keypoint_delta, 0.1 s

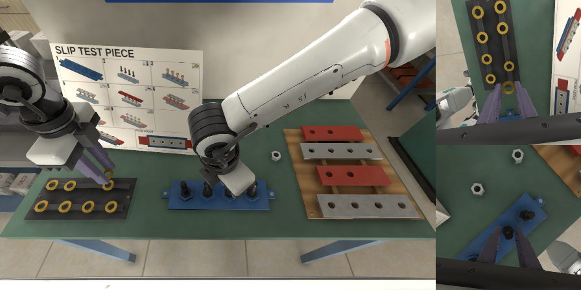R 32 451 210, 16 98 13, 63 0 -78, 32. L -272 403 224, 0 100 0, 1 0 100, 29. Base. Head 0 53. Camera 1304, 0 80 61, 100 0 0

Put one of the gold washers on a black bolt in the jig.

R500490500 L500500500500500471500500529 B500500500
